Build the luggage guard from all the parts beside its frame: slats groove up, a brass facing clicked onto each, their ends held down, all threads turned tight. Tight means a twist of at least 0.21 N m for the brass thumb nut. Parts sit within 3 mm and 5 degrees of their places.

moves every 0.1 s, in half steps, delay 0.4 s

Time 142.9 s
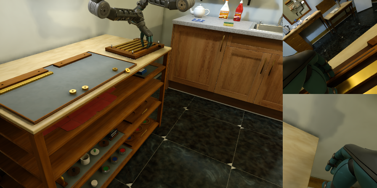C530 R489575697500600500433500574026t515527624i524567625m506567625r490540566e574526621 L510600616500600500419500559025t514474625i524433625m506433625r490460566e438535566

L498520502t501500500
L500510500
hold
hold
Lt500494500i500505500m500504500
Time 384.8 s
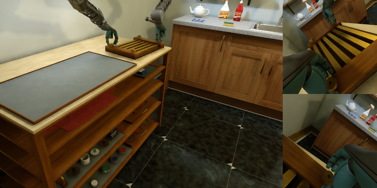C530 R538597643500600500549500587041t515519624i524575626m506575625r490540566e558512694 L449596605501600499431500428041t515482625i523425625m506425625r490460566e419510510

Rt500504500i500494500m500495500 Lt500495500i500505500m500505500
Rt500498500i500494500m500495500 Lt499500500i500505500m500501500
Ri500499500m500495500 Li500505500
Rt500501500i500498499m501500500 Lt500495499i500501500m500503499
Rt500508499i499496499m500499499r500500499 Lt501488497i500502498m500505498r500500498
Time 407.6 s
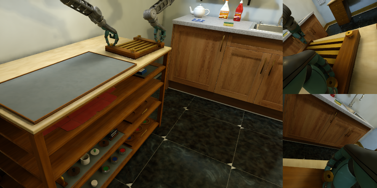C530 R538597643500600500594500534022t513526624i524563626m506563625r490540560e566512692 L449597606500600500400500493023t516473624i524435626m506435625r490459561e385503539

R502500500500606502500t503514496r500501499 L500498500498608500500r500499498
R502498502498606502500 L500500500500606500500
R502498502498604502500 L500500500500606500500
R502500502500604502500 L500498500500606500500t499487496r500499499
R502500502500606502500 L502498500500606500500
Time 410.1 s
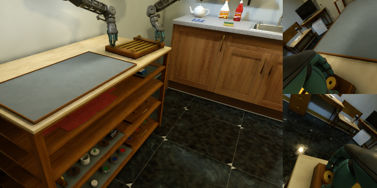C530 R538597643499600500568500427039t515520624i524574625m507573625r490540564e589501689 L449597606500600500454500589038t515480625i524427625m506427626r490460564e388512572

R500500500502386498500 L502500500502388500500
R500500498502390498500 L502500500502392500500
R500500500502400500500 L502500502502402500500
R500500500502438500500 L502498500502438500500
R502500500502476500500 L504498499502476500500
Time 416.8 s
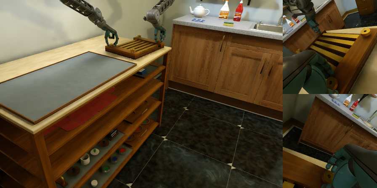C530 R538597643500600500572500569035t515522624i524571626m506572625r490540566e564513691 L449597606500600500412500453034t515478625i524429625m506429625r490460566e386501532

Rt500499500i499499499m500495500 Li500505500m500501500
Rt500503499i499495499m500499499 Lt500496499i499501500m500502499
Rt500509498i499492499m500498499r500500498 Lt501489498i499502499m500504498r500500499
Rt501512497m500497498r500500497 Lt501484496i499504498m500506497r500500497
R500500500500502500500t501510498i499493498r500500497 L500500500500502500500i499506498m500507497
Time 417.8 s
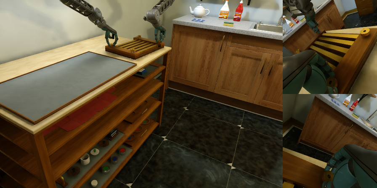C530 R538597643500600500574500567022t515527624i524564626m506565625r490540563e564513691 L449597606500600500410500455021t516472624i524437625m506435625r490460563e386501532

R500500500498606502500i498490497r500501497 L500500500500608500500r500499497
R500498500498604502500t503514496 L500498500500608500500e509522598
R500498500498606502500i498491497m500495498r500501498 L500498500500606500500
R500500500500606502500 L500500500498606500500r500499499
R502500500500604502500 L500500500498606500500
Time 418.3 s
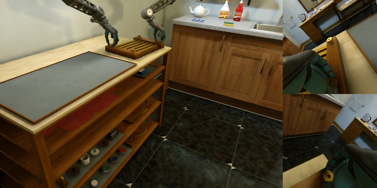C530 R538597643500600500599500485022t514527624i525564626m506564625r490541558e573510691 L449597606500600501409500541021t516472625i524437625m507435625r490459559e385507551

R502498502498604502500 L500498500500608500500
R502498502498606502500 L500498500500608500500
R502500502500606502500t505514496r500501500 L500498500500606502500
R502498502500602502500 L500498500500602502500
R503498504500570502500 L500498500500572500500
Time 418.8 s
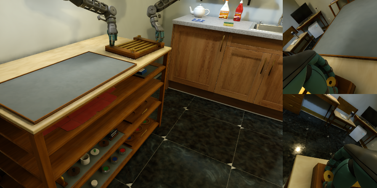C530 R538597643501600500546500411021t514527624i525563626m506564625r490542556e589500689 L449597606501600500480500598021t516472625i524437625m507435625r490458557e389512574

R503498504500530502500 L500498500500532500500
R502500502 Lt498484495r500499499
hold
Rt502510498 Lt499486496i499505498m499506498
R502498502502496500500t501504499i499496499m500498499 L500498500500496500500t500494499i500502499m500503499
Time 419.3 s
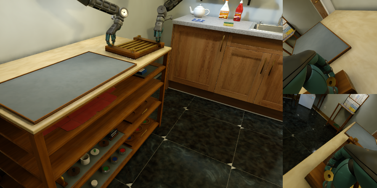C530 R538597643501600499469500405021t515528624i525565626m506565625r490543556e602487686 L449597606501600500556499583021t516472625i524437625m507436625r490458557e394512590

R502500502502492500500t500499500i500501500m500501500 L500498500500494500500t501501500i500499500m500499500r500501501
R502500502502476500500t500497500i500503500m500503500 L500498500500478500500t501503500i500497500m500497500
R502500500500456500500t500495500i500504500m500504500 L500500500500458500500t501504500i500495501m500495500
R502500498500428500500t500494500i499508499m500507500r500498504 L500500500500428500500t500507499i500490500m500492499r500501504
R501500496500402500500i499506499r500499505 L502502500498404500500t499505500i500492500m500494500r500501505
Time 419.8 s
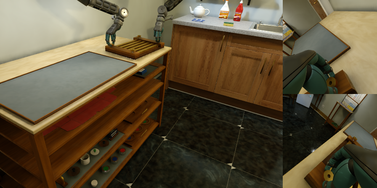C530 R538597643501600500468500405023t515528624i525566626m506566625r490543556e603487686 L449597606500600500556499583022t516473625i524437625m506435625r490457556e394512591

R498500498502388498500i499503500m500503500r500499505 L500500498498390500500t499502500i500496500m500497500r500502506
R498502498502386498500r500499505 L498500498500388500500r500501505e472492421
R500502498502384498500t500499501i500499500r500499505 L500500498500386500500r500501504
R500500498502384498500r500499504 L500500500500386500500
R498498498502384498500 L502500500500386500500
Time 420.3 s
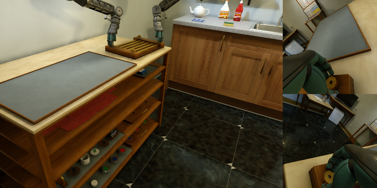C530 R538597643499600500525500403037t515522624i524574625m506574625r490542560e597493688 L449597606500600500502500600038t516480624i524427625m506427625r490459561e392513582

R498500500502384498500 L500500500500386500500
R500500500502384498500 L502500500502386500500
R500500500502386498500 L500500500502388500500
R500500498502388498500e437516510 L502500500502390502500
R498500500502392498500 L500500502502394502500
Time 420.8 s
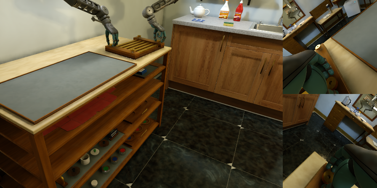C530 R538597643499600500596501471038t515520625i524573625m506574625r490540566e580507689 L449597606500600499416500554038t515480625i524427626m506427625r490460565e386510560

R498500500502422498500 L502498502502422500500
R502500500502462500500 L504498499502462498500
hold
R500500502500500500500
hold
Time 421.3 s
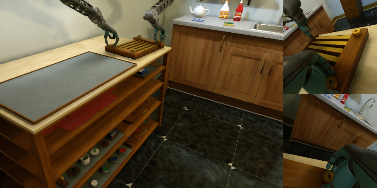C530 R538597643500600500578500563038t515521625i524573625m506574625r490540566e565512692 L448597606499600499408499461038t515480625i524427626m506427625r490460565e386502536

Rt500502500i500499500m500499500 Lt500498500i500502500m500501500
Rt500506500i500495500m500495500 Lt500494500i500506500m500505500
hold
Rt500506500i500495500m500495500 Lt499495500i500506500m500505500
Rt500506500i500495500m500495500 Lt499495500i500506500m500505500
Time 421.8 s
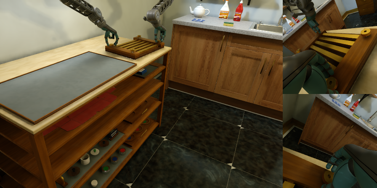C530 R538597643500600500572500569038t515521625i524573625m506574625r490540566e562512692 L449597606500600500412500453038t515480625i524427626m506427625r490460565e386501533

Rt500500499i500495500m500495500 Lt499500500i500506500m500505500
Ri500495500m500495500 Lt500498499i499502499m500501499
Rt500504499i500499500m500499500 Lt501492498i499503499m500502499
Rt500511498i499498499m500498499r500500499 Lt501485496i499505498m500504498r500500497
Rt501517496i499496498m500496497r500500497 Lt501484496i499507498m500506498
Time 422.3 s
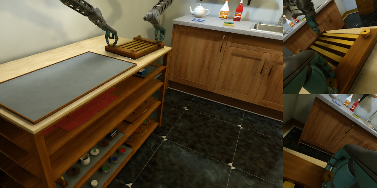C530 R538597643500600500572500569024t515527625i524566625m506566626r490540566e562512692 L449597606500600500412500453024t515474625i524435626m506433626r490460565e386501533

Rt501517496i499494498m500493497 L500500502r500500497
R502500500500526500500i499493498r500500497 L500500502500526500500i498508498m499507498r500500497
R502500500500568500500r500500497 L500502502500568500500
R502500500500598500500 L498502502502596500500i499507498r500500497
R504500499498606500500r500500497 L500500500502606500500
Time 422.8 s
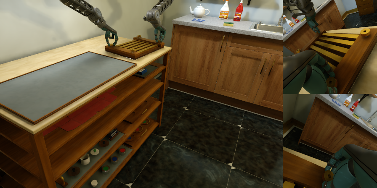C530 R538598643500600500572500569022t516528624i524564625m506565625r490540564e562512692 L449597606500600500412500453022t515472624i524436625m507434625r490460563e386501533

R504500499498606502500 L500500500500606500500t499486496r500499497
R504498499500606502500r500501497 L500500500498606500500
R502498498500606500500 L500500500498606500500e509524600
R502500498498606502500 L500500500500608500500t498486496r500499499
R502500498498606502500r500501499 L500500500500608500500
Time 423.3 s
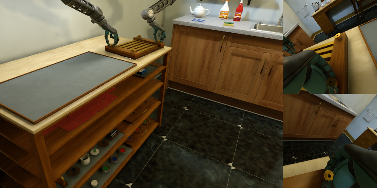C530 R538598643500600500600500508021t515528625i524564625m506565625r490540559e570511690 L449597606500600501402500519021t517472624i524436625m505435625r490460559e384505545

R502498498498606502500 L502500500498606500500
R502498500498606502500 L502500500498606500500r500498499
R502498500501606504500r500501499 L502500500500606500500
R502500500500606502500 L502500500500606500500
R502500500500604502500 L502498500500606502500
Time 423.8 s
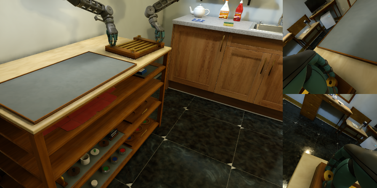C530 R538598643501600501564500423021t515528625i524564625m506565625r490542557e586503689 L449597606501600501458499591021t516472624i524437625m505434625r490458556e387511568

R502498502501578504500 L502498500500580502500
R500498502501538504500 L500498498500540500500
Rt504514496m500491496
L500500498t498486496m501506497
Lt498487496
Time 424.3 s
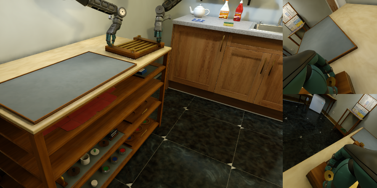C530 R538597643501600500476500403021t514529624i524564625m506566626r490543556e601490686 L449597606500600500547499588021t516472624i524437625m505434625r490456556e393512588

Rt501506498i499497499m500496498 Lt499494498i499503499m500503499
R502500500500496500500t499500500i500501500m500501500 L502498498500496500500t501500500i500499500m499500500
R500500500500480500500t499498500i500502500m500503500 L502498500500482500500t500502500i500497500m499498500
R500500500500460500500t499496500i500504500m500504500 L502500500500464500500t500503500i500495500m500495500
R500500498500434500500t500491500i500508500m500508500r500499503 L500500500500436500500t500507500i500491500m500492500r500501503
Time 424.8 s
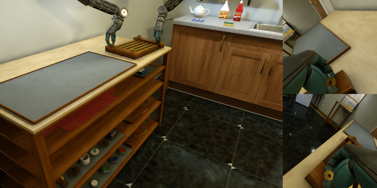C530 R538597643500600500467500406021t515529624i524565625m507566625r490543556e603487685 L449597606501600500555499583021t515472624i524437625m506434625r490456556e394512590

R500500498500408498500i500506500m500505500r500499505 L500502498500408500500t500505500i499491500m501495500r500503506
R497500496502392498500t501496500m500502500r500499505 L498500498498392500500i500495500r500503507
R496500499502386498500r500499505e431560515 L498500498498388500500t499501500i500499500r500502506
R500500498502384498500r500499505 L500500500500388500500i500501500r500500504e473488419
R500500500502384498500r500499504 L500502500500388500500r500500503
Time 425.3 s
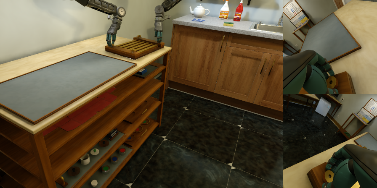C530 R539597643500600500501500400036t514522625i524572625m507574626r490542557e600490686 L449597606500600500524499597035t516478624i524429625m505428625r490457557e393512586

R500500498500386498500 L500502500500388500500
R498500498501386496500 L502500498500388500500
R500500498502384498500 L500500500502386502500
R498500498502384498500 L500500500502386502500
R500500500502386498500 L502500500502388500500
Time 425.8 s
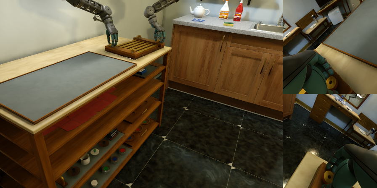C530 R538598643499600500585501448039t515520625i524573625m507574625r490541565e584504689 L449597606500600500431500573038t515480624i524426625m506427625r490460566e387511566

R500500500502388498500 L502500502502392500500
R500500500502414498500 L502498502502416500500
R500500500502456500500 L504498499502458500500
L502498502502488500500
R500500500500500500500 L500500502
